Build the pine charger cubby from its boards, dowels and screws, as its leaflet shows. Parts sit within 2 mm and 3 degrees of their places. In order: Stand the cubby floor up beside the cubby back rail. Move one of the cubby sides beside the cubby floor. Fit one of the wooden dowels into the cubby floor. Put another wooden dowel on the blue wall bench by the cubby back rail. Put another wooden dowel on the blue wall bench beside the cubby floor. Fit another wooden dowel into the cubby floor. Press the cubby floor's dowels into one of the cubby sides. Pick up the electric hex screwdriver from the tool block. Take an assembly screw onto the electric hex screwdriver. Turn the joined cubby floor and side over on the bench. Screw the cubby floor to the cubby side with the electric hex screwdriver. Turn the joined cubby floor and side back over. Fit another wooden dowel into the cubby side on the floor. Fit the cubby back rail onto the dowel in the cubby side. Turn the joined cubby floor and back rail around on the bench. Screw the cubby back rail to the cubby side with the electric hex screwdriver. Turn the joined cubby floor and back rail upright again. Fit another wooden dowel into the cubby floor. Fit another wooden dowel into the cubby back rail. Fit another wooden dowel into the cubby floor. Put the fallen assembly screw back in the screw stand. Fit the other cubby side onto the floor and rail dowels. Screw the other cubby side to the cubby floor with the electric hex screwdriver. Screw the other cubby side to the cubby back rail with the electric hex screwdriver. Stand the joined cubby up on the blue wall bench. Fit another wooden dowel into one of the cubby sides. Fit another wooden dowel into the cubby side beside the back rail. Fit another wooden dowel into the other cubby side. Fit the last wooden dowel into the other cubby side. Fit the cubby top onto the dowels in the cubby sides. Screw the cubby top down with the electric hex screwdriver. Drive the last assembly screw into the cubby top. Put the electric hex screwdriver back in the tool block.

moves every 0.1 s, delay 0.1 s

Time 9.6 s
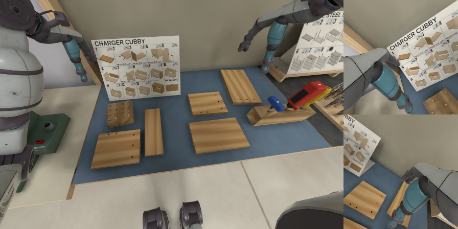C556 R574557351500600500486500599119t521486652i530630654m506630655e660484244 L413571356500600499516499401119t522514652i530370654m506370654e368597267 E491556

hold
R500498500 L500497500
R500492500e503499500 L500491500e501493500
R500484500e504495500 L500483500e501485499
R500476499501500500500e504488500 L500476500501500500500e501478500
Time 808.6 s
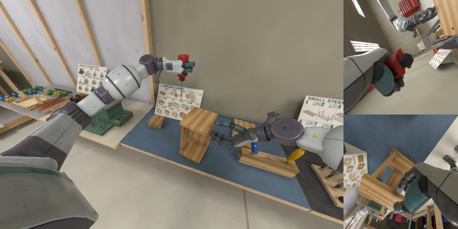C537 R557603354417500556500600500046t522525654i530591655m505591655e648540226 L530542416589501546455515588000t513443641i527462631m508456597e392578346 E533536

R478503513501501500500
R478502514
R478500515
R478500515
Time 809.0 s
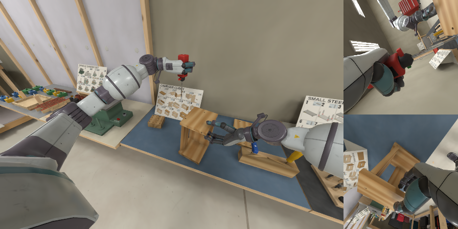C537 R549606359418499557499600501046t522525654i530591655m505591655e645539234 L530542416589501546455515588000t513443641i527462631m508456597e392578345 E533536

R478500515e485490527
R479499514e486489524
R486499509e491492515
Re497498505
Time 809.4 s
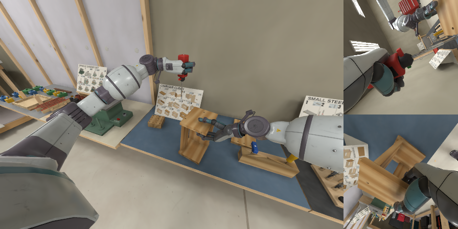C537 R540606365418499557499600501046t522525654i530591655m505591655e640536244 L530542416589501546455515588000t513443641i527462631m508456597e392578345 E533536

hold
hold
R500500499
hold
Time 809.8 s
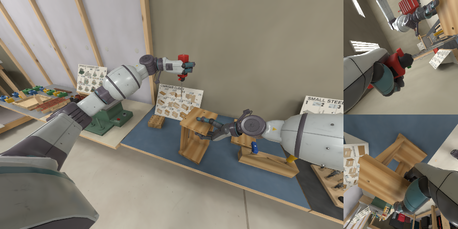C537 R538606366418499557499600501046t522525654i530591655m505591655e639536246 L530542417589501546455515588000t513443641i527462631m508456597e392578346 E533536

hold
R499499501
hold
hold
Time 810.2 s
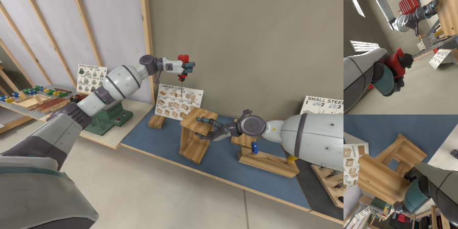C537 R538606366418499557499600501046t522525654i530591655m505591655e639536246 L530542416589501546455515588000t513443641i527462631m508456597e392578345 E533536

R500500499
hold
Rt500504500i500495500m501496500
R500500500t500505500i500493500m501494500
Rt500505500m500494500
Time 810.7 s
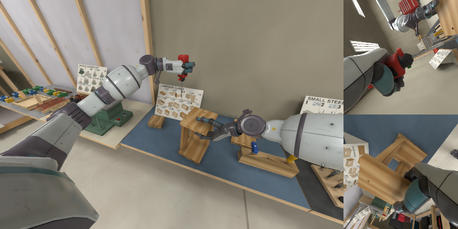C537 R538606366418499557499600501042t522526654i530588655m506590655e639536246 L530542416589501546455515588000t513443641i527462631m508456597e392578346 E533536

Rt500505500i500493500m500494500
Rt500505500i500493500m500494500
Rt500505500i500493500m500494500
Rt499505500i500493500m500494500
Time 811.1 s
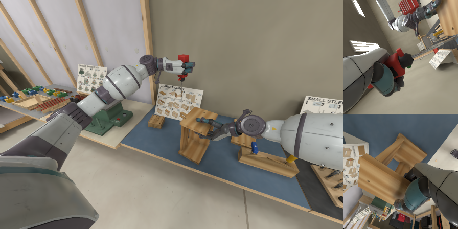C537 R538606366418499557499600501028t522532654i530580655m506582655e639536246 L530542416589501546455515588000t513443641i527462631m508456597e392578346 E533536

Rt499505500i500493500m500494500
Rt500506499i500493499m500494499
Rt500506499i500493499m500494499
Rt500501499i500498499m500494499
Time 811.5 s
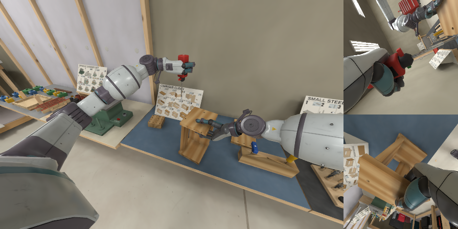C537 R538606366418499557499600501016t521538653i530573655m506574655e639536246 L530542416589501546455515588000t513443641i527462631m508456597e392578346 E533536

Rt500501500i500497499m499500500
Rt501516496i499489496m500496498
Rt503531490i499479492m501492496
Rt505540483i499472488m501487494
Ri499472487
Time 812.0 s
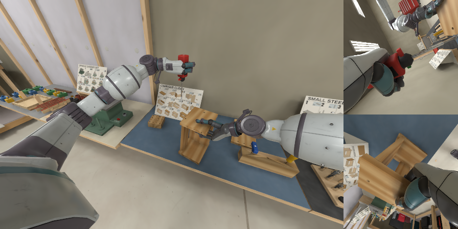C537 R538606366418499557499600501012t521540653i530572655m506573654e639536246 L530542416589501546455515588000t513443641i527462631m508456597e392578346 E533536

Rt505539483i499471487m501486494
hold
hold
hold
hold
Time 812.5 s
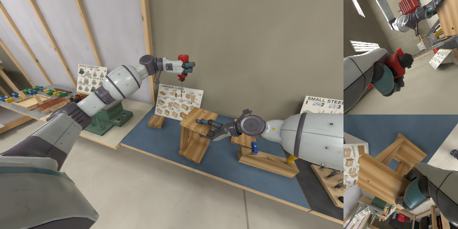C537 R538606366418499557500600500011t522540653i531571655m507572654e639536246 L530542416589501546455515588000t513443641i527462631m508456597e392578346 E533536

hold
hold
hold
L512501493
L525502487500500502500
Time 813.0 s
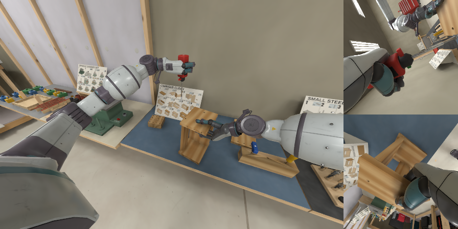C537 R538606366418499557499600500011t522540653i532571655m507572654e639536246 L530542416589501546455515588000t513443641i527462631m508456597e392578346 E533536

L534503483
L533502483
L531503483500500501500
L530503483501500501500
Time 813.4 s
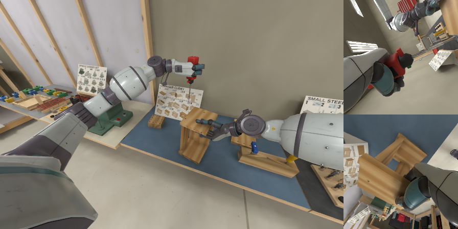C537 R538606366418499557499600500011t522540653i532571655m507572654e638536246 L543543410589502546454514588000t513443641i527462631m508456597e397579348 E533536

L531503483
L532503484
L532503484
L530503484500501502500
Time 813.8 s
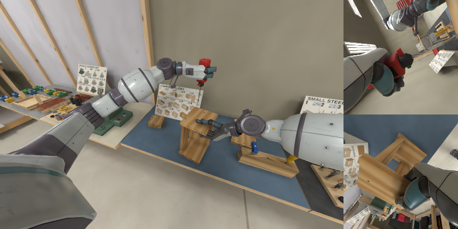C537 R538606366418499557499600500011t522540653i532571655m507572654e639536246 L556545403589501546454513588000t513443641i527462631m508456597e404581350 E533536

L523506487
L515508491500500501500
L508508496
hold
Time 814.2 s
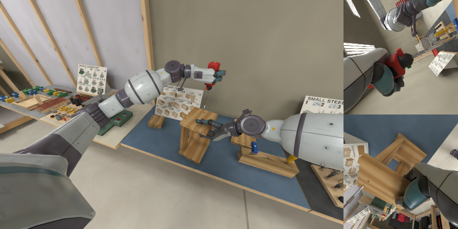C537 R538606366418499557499600500011t522540653i532571655m507572654e638536246 L565548399589502546454512588000t513443641i527462631m508456597e409581352 E533536

hold
hold
hold
hold
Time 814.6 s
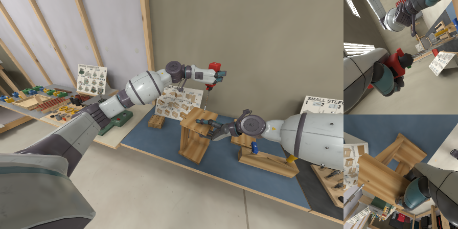C537 R538606366418499557499600500011t522540653i532571655m507572654e639536246 L565548399589502546455512588000t513443641i527462631m508456597e410582352 E533536

L500503499
L500505499499500501500
L500506499
L500504500
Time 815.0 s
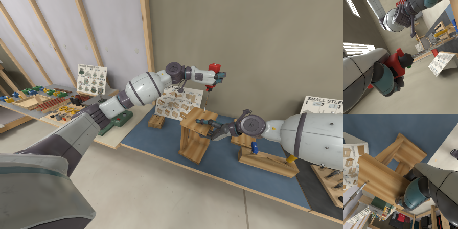C537 R538606366418499557499600500011t522540653i532571655m507572654e639536246 L565550398589502546455513588000t513443641i527462631m508456597e410582352 E533536

hold
hold
hold
L500502500499500501500
L500504500
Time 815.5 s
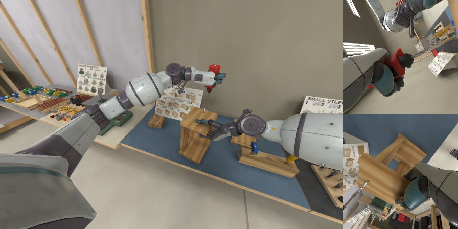C537 R538606366418499557499600500011t522540653i532571655m507572654e639536246 L565551398589502546455513588000t513443641i527462631m508456597e409583351 E533536

L500505500
L500505500
hold
hold
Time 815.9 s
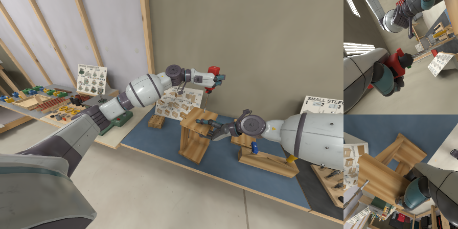C537 R538606366418499557499600500011t522540653i532571655m507572654e639536246 L565553398589503546454513588000t513443641i527462631m508456597e409584351 E533536

Rt505539483
hold
hold
L500502500
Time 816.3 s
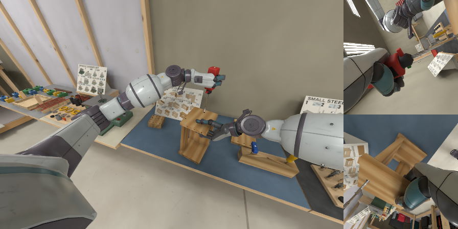C537 R538606366418499557499600500011t522540653i532571655m507572654e639536246 L565553398589503546455513588000t513443641i527462631m508456597e409584351 E533536

L500505500
L500507500
L500506500
L499506500
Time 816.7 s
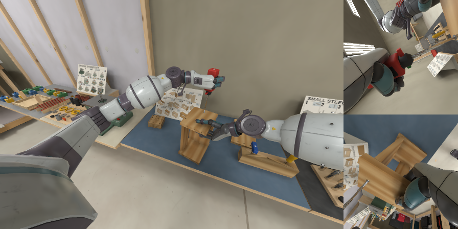C537 R538606366418499557499600500011t522540653i532571655m507572654e639536246 L565555398589503546454513588000t513443641i527462631m508456597e409585351 E533536

L499506499499500500500
L499506499
L500507500
hold
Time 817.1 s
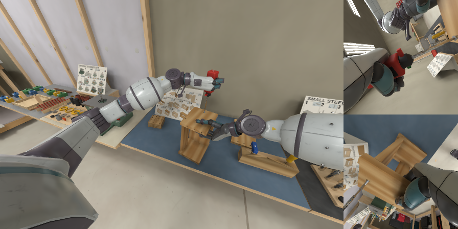C537 R538606366418499557500600500011t522540653i532571655m507572654e639536247 L565557398589503546455514588000t513443641i527462631m508456597e409587350 E533536

L501507500
hold
hold
L500506500
